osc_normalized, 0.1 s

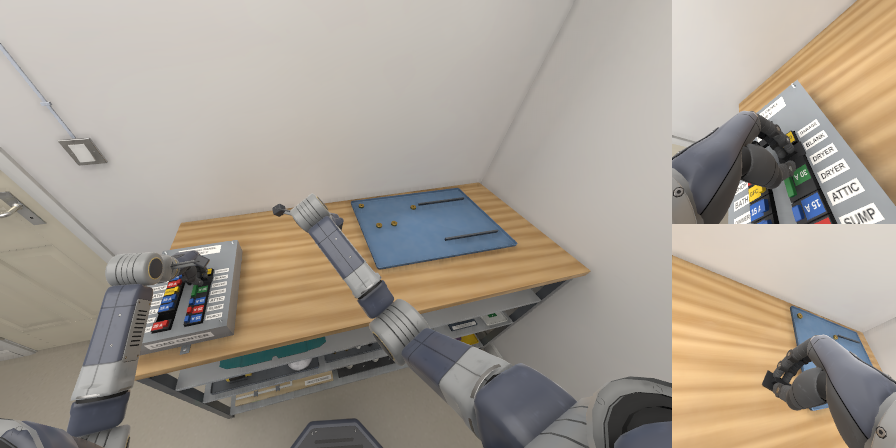R 611 8 143, 0 0 -100, 94 -35 0, 4, tips 15 37 124, 24 56 125, 6 56 125, -10 43 56, -22 42 51. L 515 381 96, 1 0 -100, -99 -17 -1, 10, tips 15 -34 124, 23 -59 126, 6 -60 126, -10 -40 66, -22 -39 59. Base. Head -3 43. Camera 117 -3 672, 73 -4 -68, -5 -100 0

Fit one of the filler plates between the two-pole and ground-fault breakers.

[0.000, 0.000, 0.000, 0.000, 0.000, 0.000, 1.00, 0.000, 0.000, 0.000, 0.000, 0.000, 0.000, 0.000, 0.000, 0.000, 0.000, 0.000, 0.000, 0.000, 0.000, 0.000, 0.000, 0.000, 0.000, 0.000, 0.000, 0.000, 0.75, 0.000, 0.000, 0.000, 0.000, 0.000, 0.000, 0.000, 0.000, 0.000, 0.000, 0.000, 0.000, 0.000, 0.000, 0.000, 0.000, 0.000, 0.000, 0.000, 0.000]
